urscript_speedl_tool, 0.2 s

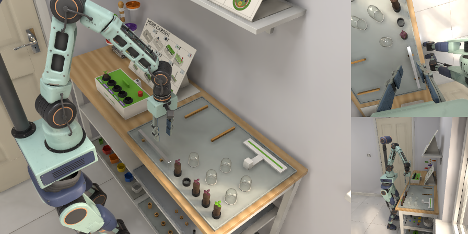R -51 909 917, -1 100 1, -80 -1 -59, 46. Base. Camera 1058, 0 67 74, 100 0 0

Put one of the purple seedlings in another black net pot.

speedl(in_tool([0.234, 0.014, 0.028, 0.00, 0.00, 0.00]), a=5)
rq_move(170)
set_base([0.000, 0.000, 0.00])
